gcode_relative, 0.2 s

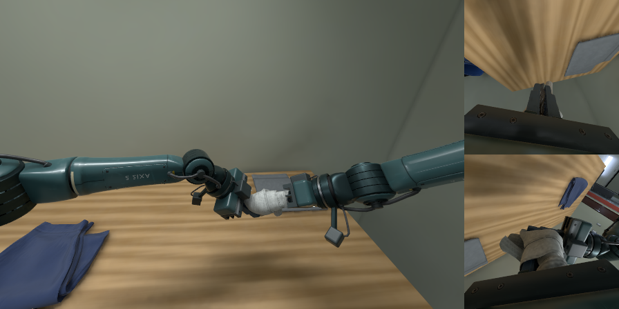R 439 -117 1045, 41 73 -54, -50 68 54, 11. L 462 -96 999, 9 -65 -75, 90 -26 34, 8. Base. Head -5 28. Camera 120 -7 1350, 88 -7 -46, -8 -100 0

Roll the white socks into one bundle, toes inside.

T1 G91 G1 X0.4 Y1.2 Z-0.7 A0.0 B0.0 C0.0 S11.6
T2 G91 G1 X0.0 Y0.0 Z0.0 A0.0 B0.0 C0.0 S4.2
